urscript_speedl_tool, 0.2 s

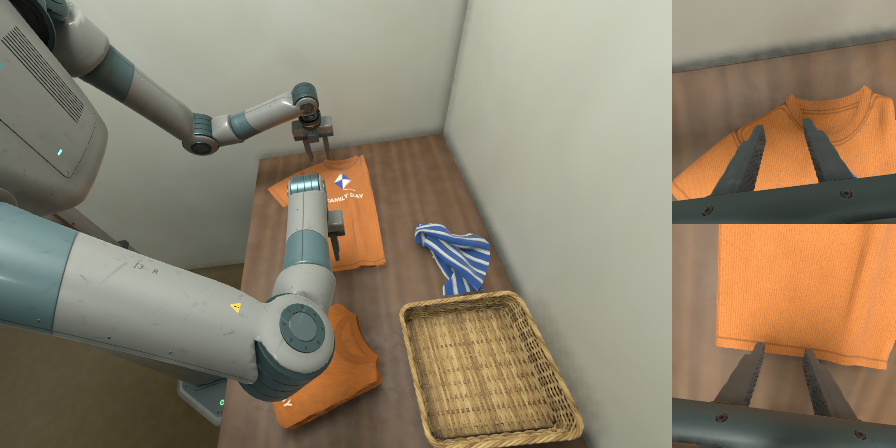R -116 702 434, 0 100 0, 100 0 7, 50. L -147 702 864, -1 98 21, 100 0 7, 50. Base. Camera 764, -10 79 61, 99 12 0

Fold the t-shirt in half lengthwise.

speedl(in_tool([-0.002, -0.059, 0.046, 0.00, 0.00, 0.00]), a=5) # right
rq_move(155) # right
speedl(in_tool([-0.007, -0.061, 0.045, 0.00, 0.00, 0.00]), a=5) # left
rq_move(156) # left
set_base([0.000, 0.000, 0.00])
